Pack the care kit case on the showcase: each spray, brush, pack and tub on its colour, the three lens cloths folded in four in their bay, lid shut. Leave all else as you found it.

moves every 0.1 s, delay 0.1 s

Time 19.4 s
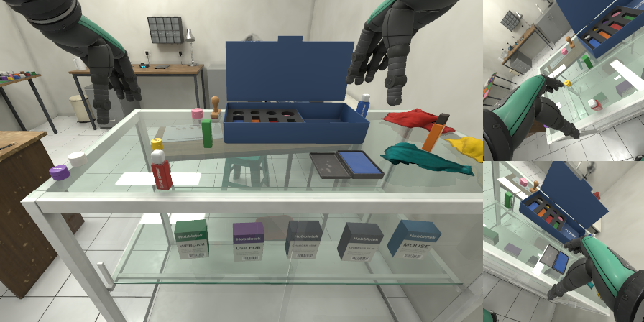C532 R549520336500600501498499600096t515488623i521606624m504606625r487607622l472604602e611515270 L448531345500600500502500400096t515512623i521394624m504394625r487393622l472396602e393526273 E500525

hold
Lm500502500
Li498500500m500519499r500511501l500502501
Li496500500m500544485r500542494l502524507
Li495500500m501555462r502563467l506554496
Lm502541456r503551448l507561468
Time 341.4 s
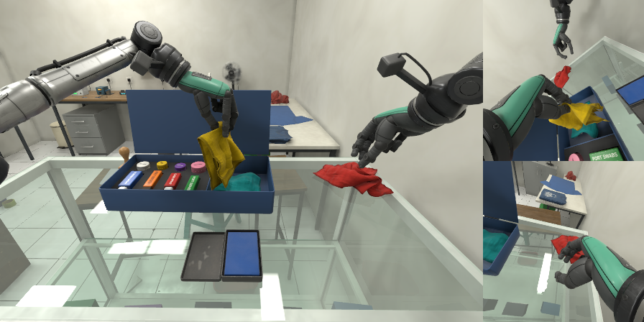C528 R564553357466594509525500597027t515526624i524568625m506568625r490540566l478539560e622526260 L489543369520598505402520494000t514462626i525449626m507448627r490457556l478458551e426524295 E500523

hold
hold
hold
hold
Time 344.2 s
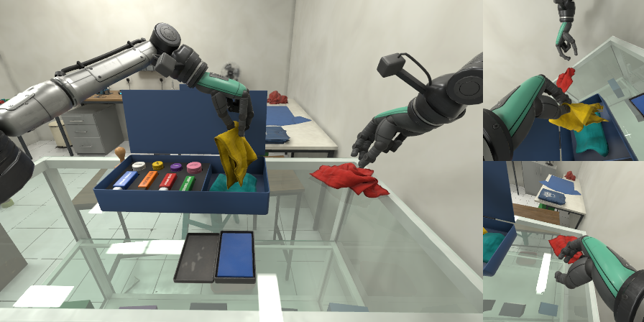C528 R564553358467594509525500597027t515526624i524568625m506568625r490540566l478539560e622526260 L501543371521598506403522492000t514462626i525449626m507448627r490457556l478458551e435524297 E500523

L523500504501498499500
L522500503501498499500
L522500503501498499500
L522500504501498499500
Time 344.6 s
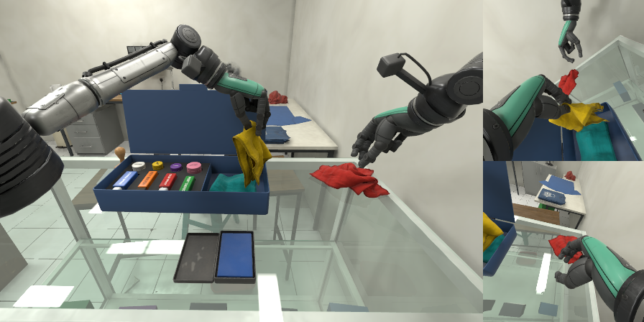C528 R564553358467594509525500597027t515526624i524568625m506568625r490540566l478539560e622526260 L510544373522597508403523489000t514462626i525449626m507448627r490457556l478458551e442524298 E500523

L523500504501498500500
L523500504501498500500
L522502504501498499500
L520506505501499498500
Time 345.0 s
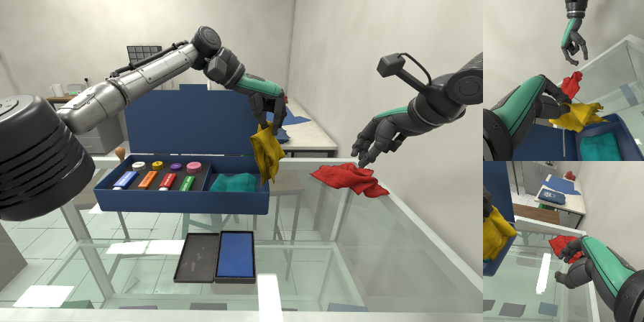C528 R564553358467594509525500597027t515526624i524568625m506568625r490540566l478539560e622526260 L520544375522597509404523487000t514462626i525449626m507448627r490457556l478458551e452524298 E500523

L518511505501500497500
L515515505501500496500
L511518505501500496500
L508520505501500495500
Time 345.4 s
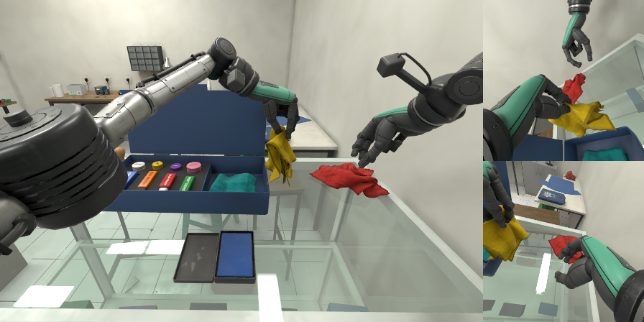C528 R564553358467594509525500597027t515526624i524568625m506568625r490540566l478539560e622526260 L527549377527596510405528487000t514462626i525449626m507448627r490457556l478458551e457527299 E500523

L506521505501501495500
L499519504501501495500e492511504
L491517503500501496500
L483514502500501496500
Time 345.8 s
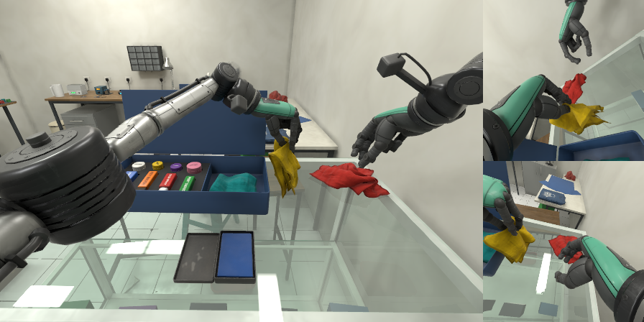C528 R564553358467594509525500597027t515526624i524568625m506568625r490540566l478539560e622526259 L528558379533594511407534488000t514462626i525449626m507448627r490457556l478458551e454533300 E500523

L480511501500502497500
L478509501500502497500
L479509501499502497500
L479510501499502497500
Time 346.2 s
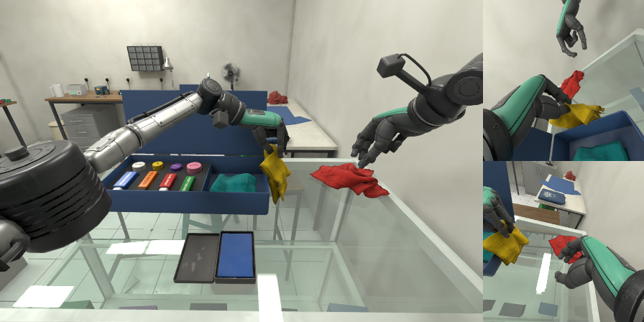C528 R564553358467594509525500597027t515526624i524568625m506568625r490540566l478539560e622527260 L520563380538592510408539490000t514462626i525449626m507448627r490457556l478458551e446537300 E500523

L479509501
L478508501500501498500
L477507500500501498500
L477507500500502498500
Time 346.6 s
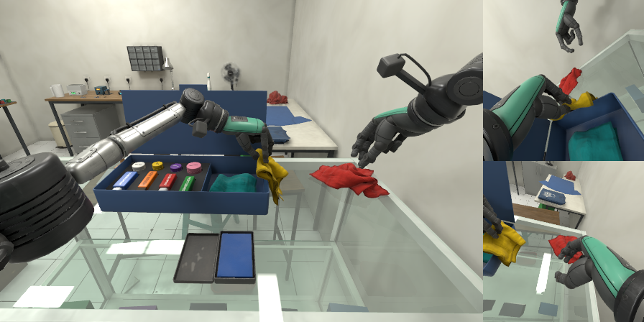C528 R564553358467594509525500597027t515526624i524568625m506568625r490540566l478539560e622527260 L511566380541591509409542492000t514462626i525449626m507448627r490457556l478458551e439541300 E500523

L478507500500502498500e487503498
L478508501500501498500
L478508501500501498500
L479509500
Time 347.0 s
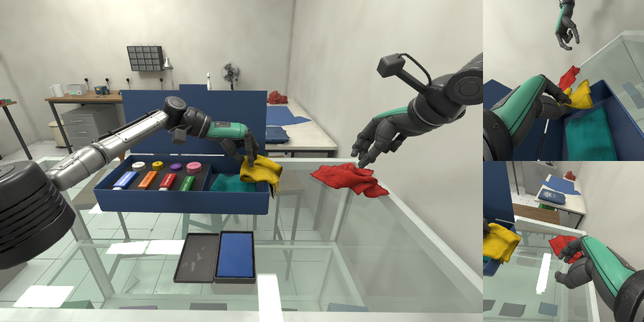C528 R564553358467594509525500597027t515526624i524568625m506568625r490540566l478539560e622526260 L501570380544589508411545494000t514462626i524449626m507448627r490457556l478458551e433543299 E500523

L480511500500501499500
L482512500500501499500
L484513500
L486511500500500499500
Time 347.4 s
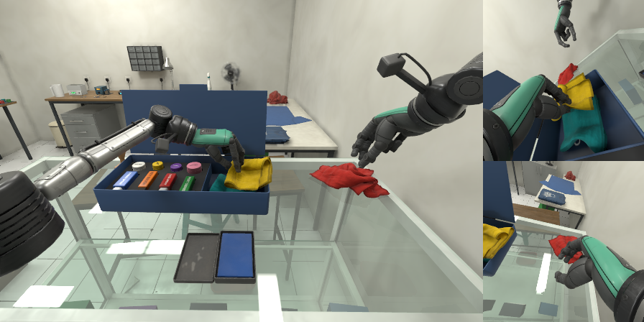C528 R564553358467594509525500597027t515526624i524568625m506568625r490540566l478539560e622526260 L494574380545589508411546495000t514462626i524449626m507448627r490457556l478458551e430546299 E500523

L488509499
L491507499
L494504500
L497502500
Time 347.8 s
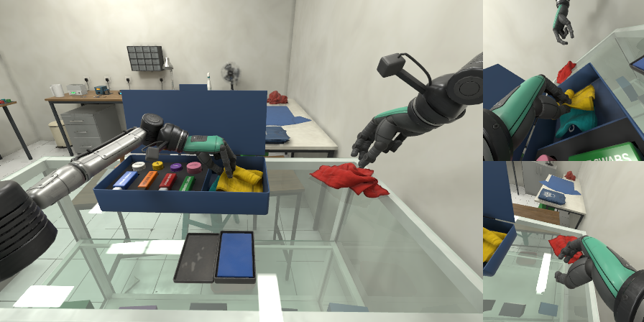C528 R564553358467594509525500597027t515526624i524568625m506568625r490540566l478539560e622526260 L489578380546588508412547495000t514462626i524449626m507448627r490457556l478458551e428548298 E500523

hold
L500500500
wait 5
L501499500
hold
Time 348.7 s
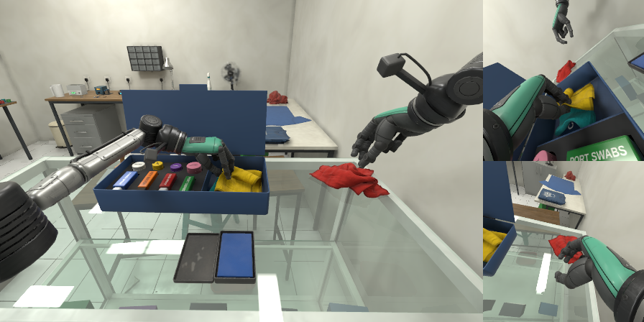C528 R564553358467594509525500597027t515526624i524568625m506568625r490540566l478539560e622526260 L489579380546588508412546495000t514462626i524449626m507448627r490457556l478458551e428548298 E500523

hold
hold
L498500499
L496500500
L495500500
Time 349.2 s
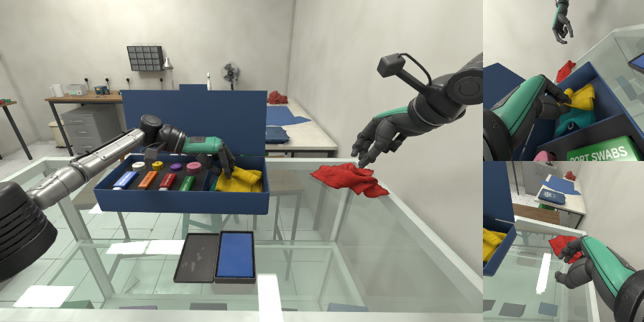C528 R564553358467594509525500597027t515526624i524568625m506568625r490540566l478539560e622526260 L488579380546588508412546495000t514462626i524449626m507448627r490457556l478458551e428548298 E500523

L495499500500500499500
L495499500
L496500500
L498500500
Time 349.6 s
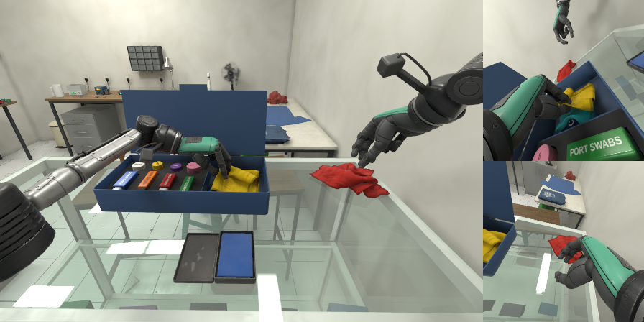C528 R564553358467594509525500597027t515526624i524568625m506568625r490540566l478539560e622526260 L486579380547588508412547495000t514462626i524449626m507448627r490457556l478458551e427548298 E500523

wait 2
Lt503480493i497510496
Lt502487495i498504498m499505496r500501502l500501501
L500499500t502500498i500493500m500495498r500502506l500501503
Lt501508499i499491499m500487499l501503506
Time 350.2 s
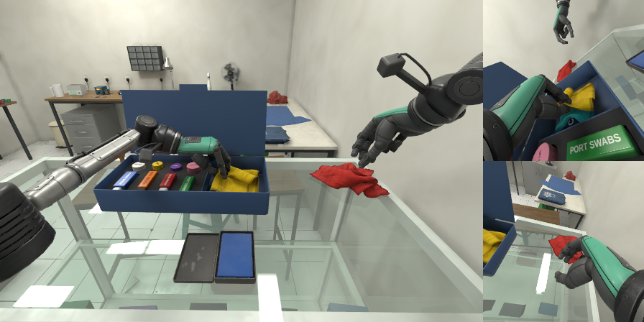C528 R564553358467594509525500597027t515526624i524568625m506568625r490540566l478539560e622526260 L486579380547588508412547495000t514462625i525449626m506447626r490458557l478459552e428548298 E500523

Lt501511499i500486500m500487499l501502507
Li499489500r500500502
Lt500504500i500494500m500497500r500500502
Lr500500502
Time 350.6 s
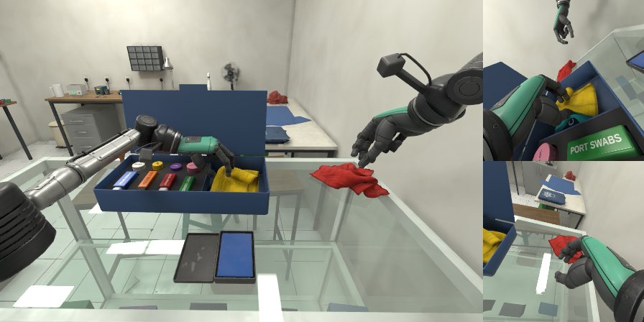C528 R564553358467594509525500597027t515526624i524568625m506568625r490540566l478539560e622526260 L486578380547588508412547495022t515472624i524435625m506434625r490459563l479461559e428548298 E500523

Lr500500502
L500499499m500501500r500500502
L499498499r500500502
hold
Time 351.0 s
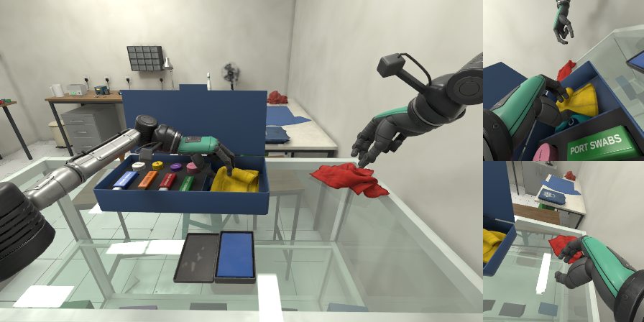C528 R564553358467594509525500597027t515526624i524568625m506568625r490540566l478539560e622526260 L486578380547588508412547495022t515472624i524434625m507435625r490460565l479461559e427548298 E500523

hold
L500499500
hold
L500499500
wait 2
L499497499t500502500i500498500m500498500
L498494499
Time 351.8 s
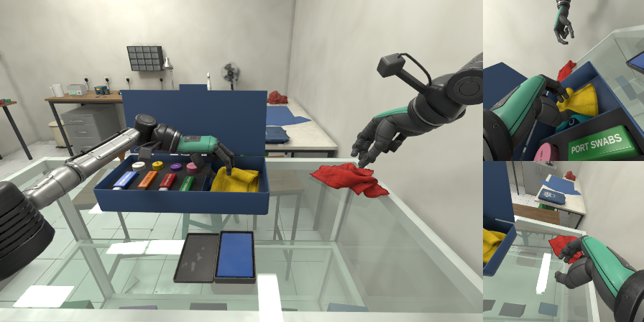C528 R564553358467594509525500597027t515526624i524568625m506568625r490540566l478539560e622526260 L486578380547588508412547495022t515472624i524434625m507435625r490460566l479461559e427548298 E500523

L496491500
L495490500
L494487500
L493484499500499501500
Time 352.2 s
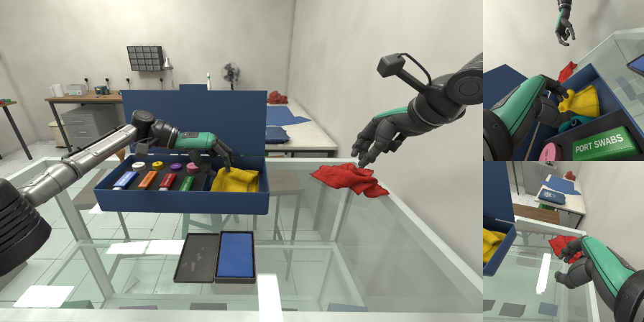C528 R564553358467594509525500597027t515526624i524568625m506568625r490540566l478539560e622526260 L484573380547588508412547495026t515474624i524433625m507433625r490460566l479461559e426546298 E500523

L492481499500498503500e490487498
L492479498500498504500e489483496
L492475496499497505500e488484495
L492473495498495505500e487484496
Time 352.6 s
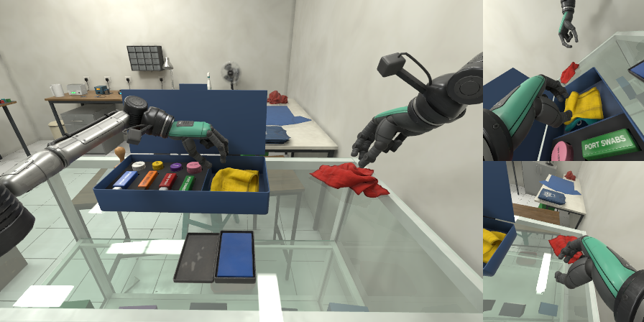C528 R564553357467594509525500597027t515526624i524568625m506568625r490540566l478539560e622526259 L481566380543590509410543493026t515474624i524433625m507433625r490460566l479461559e422540296 E500523

L488476492496494505500
L485480489494493504500
L483485487491492502500
L482489485490491500500
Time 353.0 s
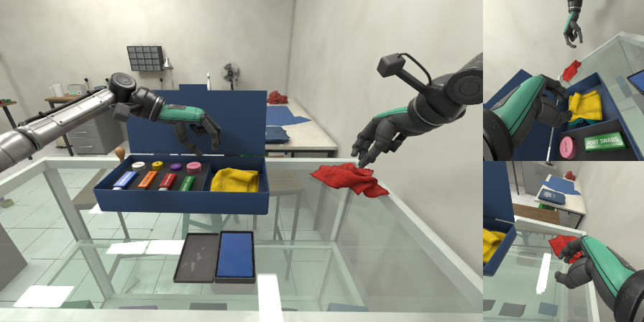C528 R564553358467594509525500597027t515526624i524568625m506568625r490540566l478539560e622526260 L476556376536593506409537481026t515474624i524433625m507433625r490460566l479461559e414535293 E500523

L481492484489491499500
L481492484489492499500
L482492485489492499500
L482492485489492500500
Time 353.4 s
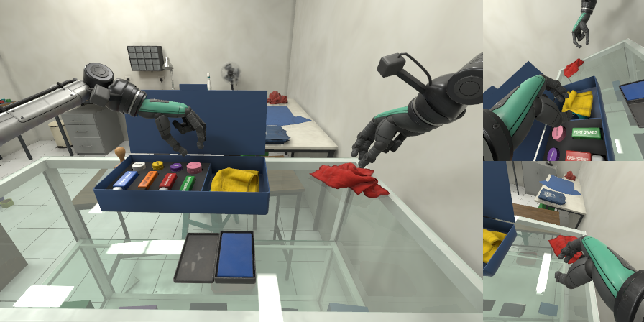C528 R564553358467594509525500597027t515526624i524568625m506568625r490540566l478539560e622526260 L467552368537593495414533462026t515474624i524433625m507433625r490460566l479461559e404534287 E500523

L481493485489492500500
L482492485489492499500
L483493485490492499500
L484493486491492500500e485493485
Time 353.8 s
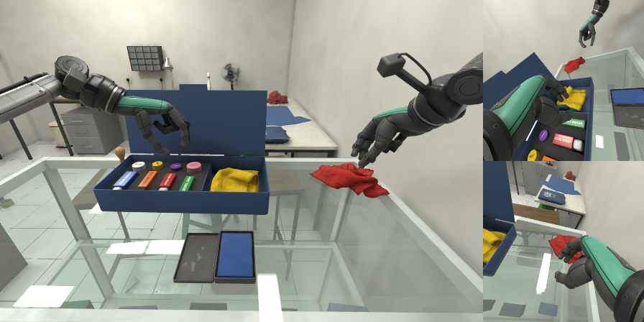C528 R564553358467594509525500597027t515526624i524568625m506568625r490540566l478539560e622526260 L460550363539591487419528449026t515474624i524433625m507433625r490460566l479461559e397533281 E500523

L485494488491493500500
L486494489492494500500
L487495490493495500500
L489495491494495500500
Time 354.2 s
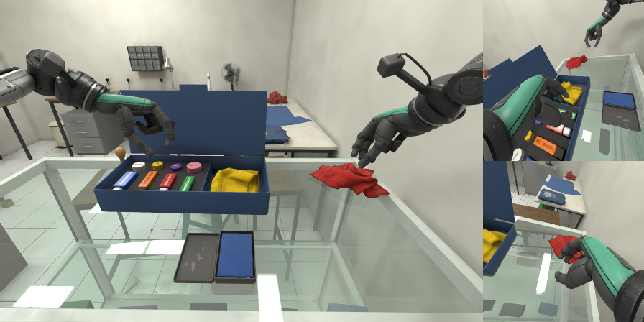C528 R564553358467594509525500597027t515526624i524568625m506568625r490540566l478539560e622527260 L454547357541589480425521438026t515474624i524433625m507433625r490460566l479461559e392531276 E500523

L491496492494496500500
L491497493495496500500
L493497494496497499500
L494497495497498500500
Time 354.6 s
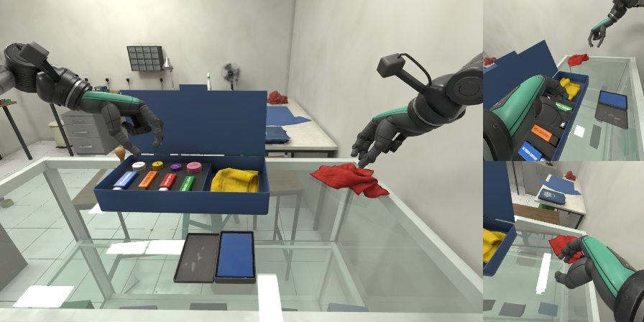C528 R564553358467594509525500597027t515526624i524568625m506568625r490540566l478539560e622526260 L450546354543587476429516432026t515474624i524433625m507433625r490460566l479461559e390531273 E500523

L496497496497498500500
L497498497
hold
hold
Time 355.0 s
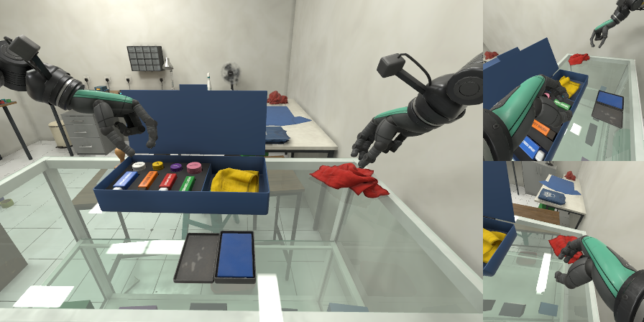C528 R564553358467594509525500597027t515526624i524568625m506568625r490540566l478539560e622526260 L449545352544586474431514429026t515474624i524433625m507433625r490460566l479461559e389531272 E500523

hold
R497500500500500499500
R492500501499499499500
R487501502499499498500
R484501503499499497500
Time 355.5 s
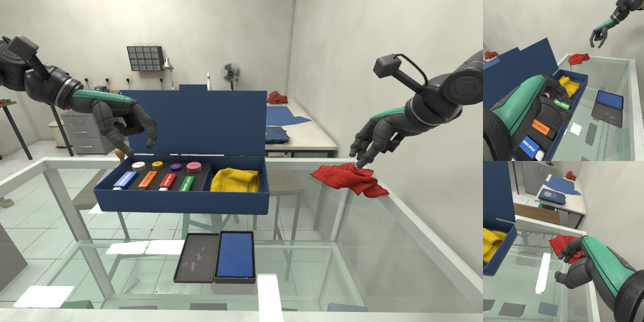C528 R562553358468594508524500597027t515526624i524568625m506568625r490540566l478539560e620526262 L449545352544586474430514430026t515474624i524433625m507433625r490460566l479461559e389531272 E500523

R480502504499498496500
R476502504498497495500
R471502505498497494500
R467502506498497494500
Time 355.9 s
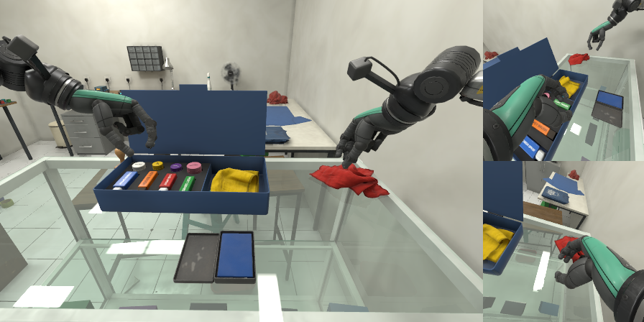C528 R553554359474596505521501598027t515526624i524568625m506568625r490540566l478539560e615522269 L449545352544586474430514430026t515474624i524433625m507433625r490460566l479461559e389531272 E500523

R462503507497497493500
R459504507497496492500e469485528
R457504507497496491500e466486527
R457504507498496492500e463487526
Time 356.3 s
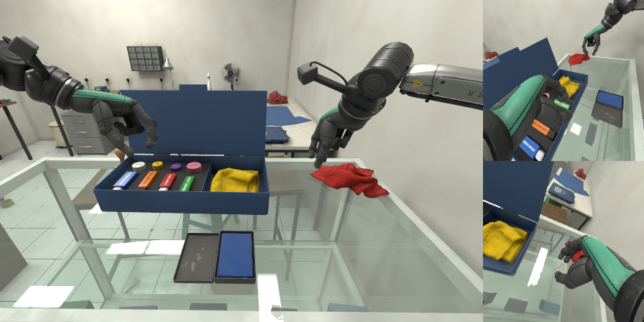C528 R535556362486599499516503599027t515526624i524568625m506568625r490540566l478539560e602517281 L449545352544586474430514430026t515474624i524433625m507433625r490460566l479461559e389531272 E500523

R457504507498496492500
R458503508497496492500
R459505508497496492500
R459508507498496492500
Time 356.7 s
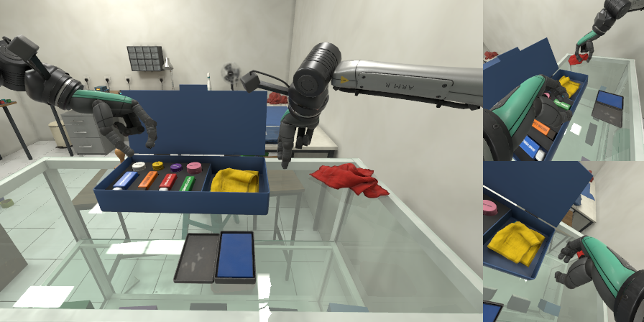C528 R520558365497600495511506599027t515526624i524568625m506568625r490540566l478539560e585513290 L449545352544586474430514430026t515474624i524433625m507433625r490460566l479461559e389531272 E500523

R462514507499497494500
R467521508499498496500
R474526507
R481527506
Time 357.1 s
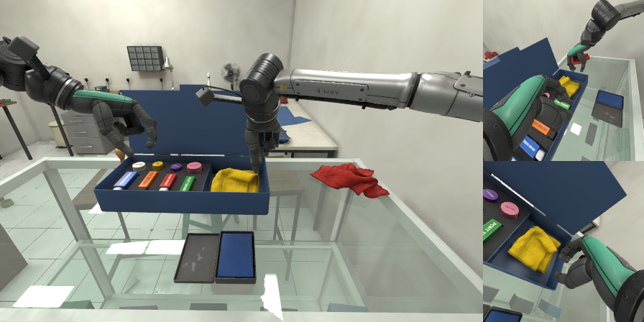C528 R504566368505600492508507599027t515526624i524568625m506568625r490540566l478539560e570516296 L449545352544586474430514430026t515474624i524433625m507433625r490460566l479461559e389531272 E500523

R488526505
R494524504
R497520502
R499517501
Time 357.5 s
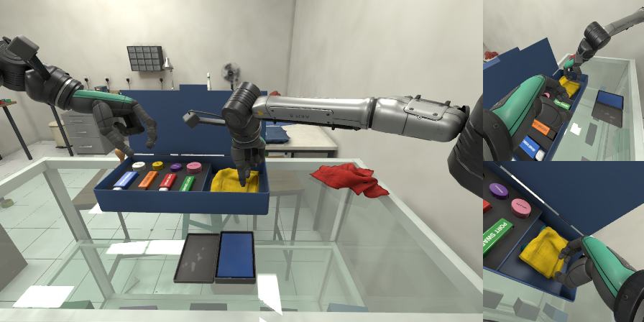C528 R500576369505600492508507599027t515526624i524568625m506568625r490540566l478539560e566521298 L449545352544586474430514430026t515474624i524433625m507433625r490460566l479461559e389531272 E500523

R500513501
R500510501
hold
hold
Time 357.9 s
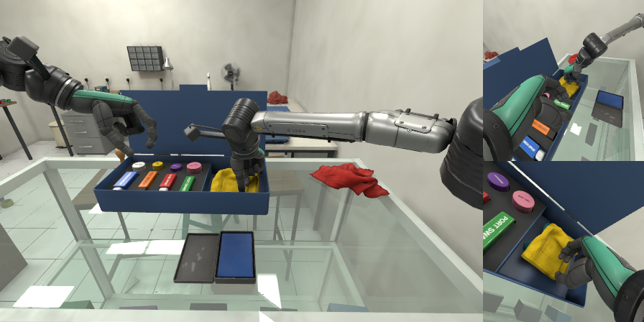C528 R500581370504600493508507599027t515526624i524568625m506568625r490540566l478539560e566523299 L449545352544586474430514430026t515474624i524433625m507433625r490460566l479461559e389531272 E500523

hold
R501501501
R501502503
R500503505
R500502507
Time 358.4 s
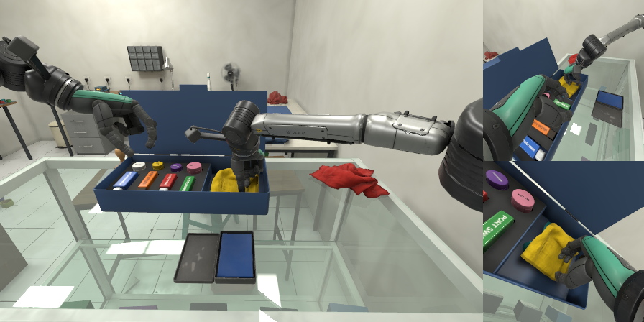C528 R500582371505600493508507599027t515526624i524568625m506568625r490540566l478539560e565523299 L449545352544586474430514430026t515474624i524433625m507433625r490460566l479461559e389531272 E500523

R500501509500501500500
R500500511
R500499511
R500499511
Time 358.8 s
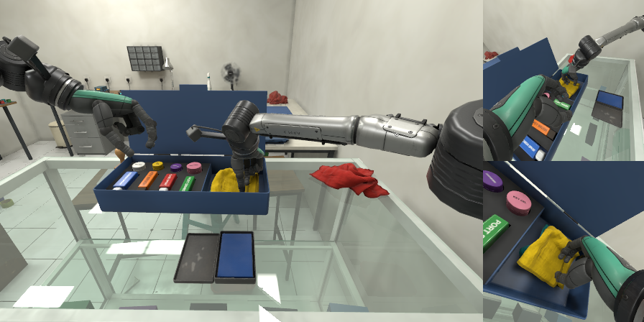C528 R500582375505600492509507599027t515526624i524568625m506568625r490540566l478539560e562525300 L449545352544586474430514430026t515474624i524433625m507433625r490460566l479461559e389531272 E500523

R500499512
R500499512
R500499512
R501499512
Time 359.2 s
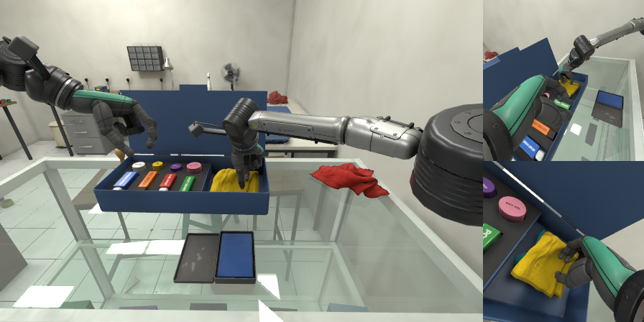C528 R500582380504600492509507599027t515526624i524568625m506568625r490540566l478539560e558527300 L449545352544586474430514430026t515474624i524433625m507433625r490460566l479461559e389531272 E500523

R500499512
R500499511
R500497510
R501494509
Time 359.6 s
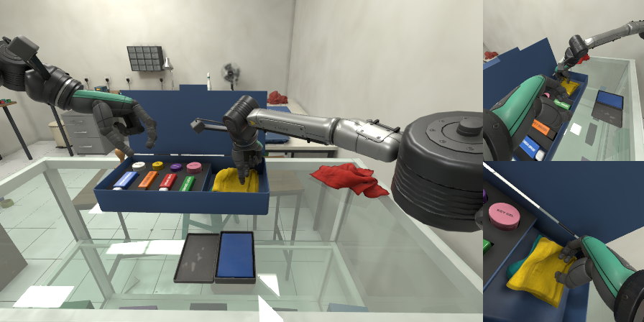C528 R500581386504600492509508599027t515526624i524568625m506568625r490540566l478539560e553528300 L449545352544586474430514430026t515474624i524433625m507433625r490460566l479461559e389531272 E500523

R500491505
R500489502
R500489501
R501490500
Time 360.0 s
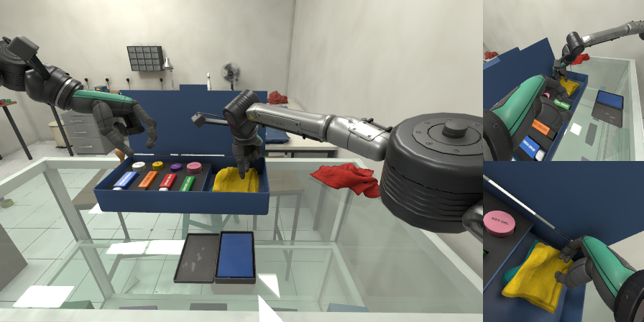C528 R500578387504600492509507599027t515526624i524568625m506568625r490540566l478539560e551528300 L449545352544586474430514430026t515474624i524433625m507433625r490460566l479461559e389531272 E500523

R501493500
R501495501
R500497500
hold
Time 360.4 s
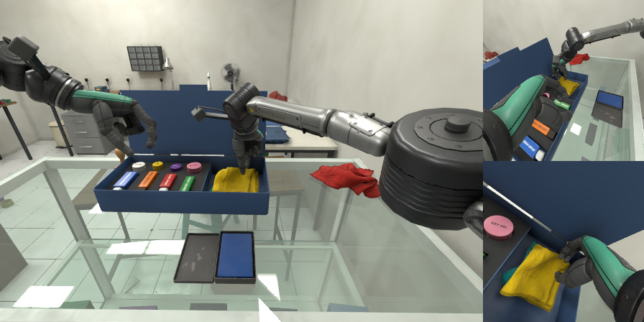C528 R500575388504600492509507599027t515526624i524568625m506568625r490540566l478539560e550527300 L449545352544586474430514430026t515474624i524433625m507433625r490460566l479461559e389531272 E500523

hold
hold
R501496500501501500500
R502492499
R503487499501503501500
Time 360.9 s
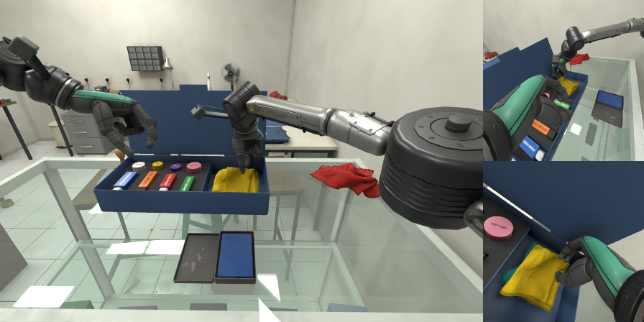C528 R500574387504600493509506599027t515526624i524568625m506568625r490540566l478539560e551526300 L449545352544586474430514430026t515474624i524433625m507433625r490460566l479461559e389531272 E500523

R504484498502504502500
R506480497502505502500
R509477497502507502500
R513479498502509502500
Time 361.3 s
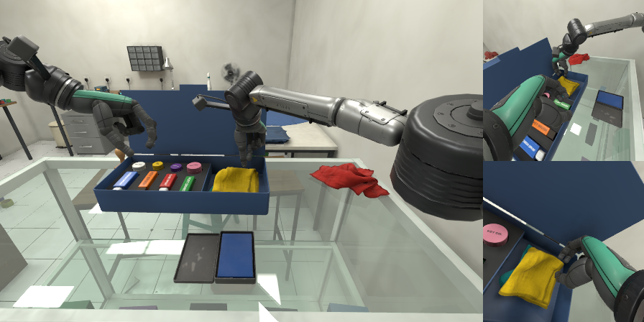C528 R502567387502600495516504599027t515526624i524568625m506568625r490540566l478539560e554522299 L449545352544586474430514430026t515474624i524433625m507433625r490460566l479461559e389531272 E500523

R518484499503510502500
R523491501503512502500
R527496502503513502500
R528499502502514502500
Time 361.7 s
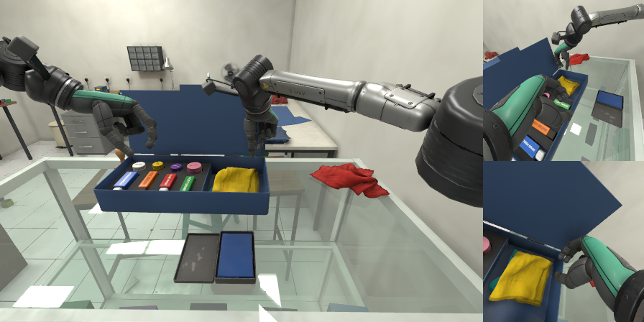C528 R510561387498600500531501595027t515526624i524568625m506568625r490540566l478539560e561519298 L449545352544586474430514430026t515474624i524433625m507433625r490460566l479461559e389531272 E500523

R529500502502514501500
R528500502502514501500
R528500501503514501500
R528499501503515501500
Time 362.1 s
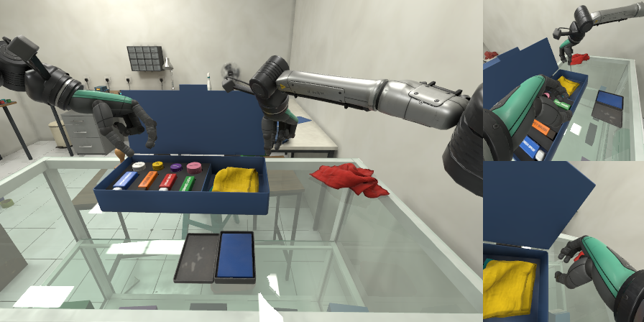C528 R522561388496600504550499587027t515526624i524568625m506568625r490540566l478539560e567518297 L449545352544586474430514430026t515474624i524433625m507433625r490460566l479461559e389531272 E500523

R528499502503515501500
R528500502502514502500
R527502503502514502500
R526504504502514501500
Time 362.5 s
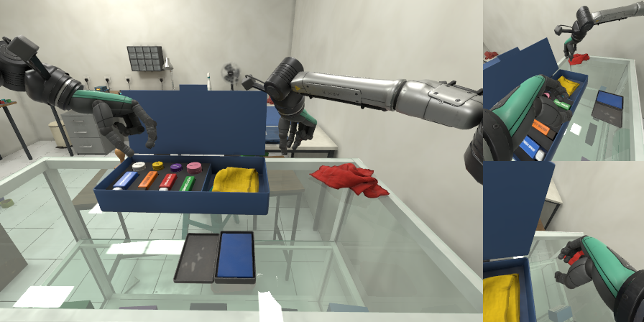C528 R534561390495599509567497574027t515526624i524568625m506568625r490540566l478539560e571518297 L449545352544586474430514430026t515474624i524433625m507433625r490460566l479461559e389531272 E500523

R525507506503514500500
R523510508503514500500
R521512510502515501500
R520515511502515501500
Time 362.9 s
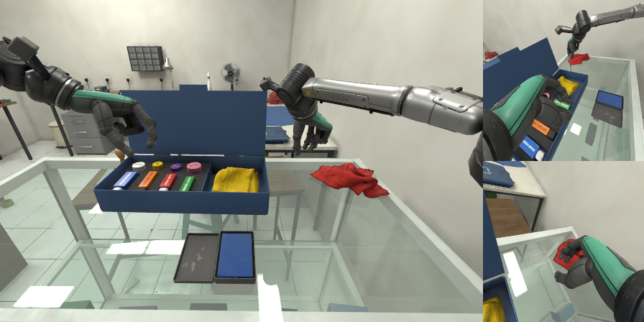C528 R545565394496599514583495556027t515526624i524568625m506568625r490540566l478539560e569521298 L449545352544586474430514430026t515474624i524433625m507433625r490460566l479461559e389531272 E500523

R519517512502514500500
R517516512502513500500
R515514511502512500500
R513515509502510500500
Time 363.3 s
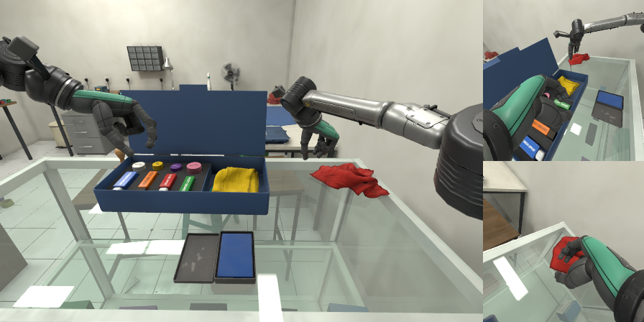C528 R552571398498599517591495540027t515526624i524568625m506568625r490540566l478539560e561527300 L449545352544586474430514430026t515474624i524433625m507433625r490460566l479461559e389531272 E500523

R510517507502507499500
R506518505501504499500
R503517502
R501513501
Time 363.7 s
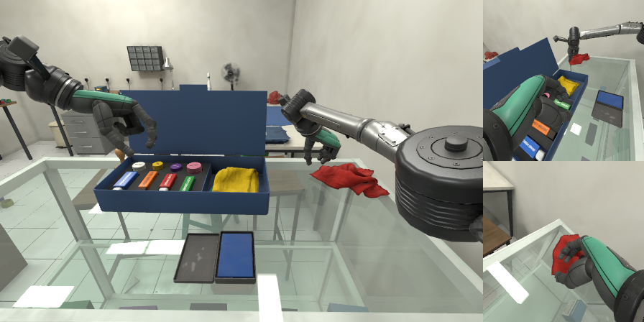C528 R556579401500598518595494532027t515526624i524568625m506568625r490540566l478539560e555534301 L449545352544586474430514430026t515474624i524433625m507433625r490460566l479461559e389531272 E500523

R501509501
R500504500
hold
hold
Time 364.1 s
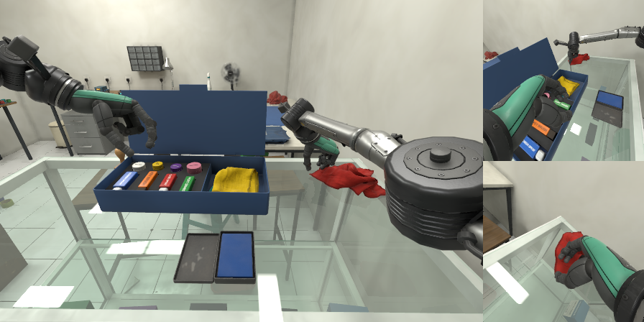C528 R556582402500598518595494532027t515526624i524568625m506568625r490540566l478539560e555535301 L449545352544586474430514430026t515474624i524433625m507433625r490460566l479461559e389531272 E500523

R500500500500501500500
R500501500501502500500
R498502499501502500500
R498502499501503500500
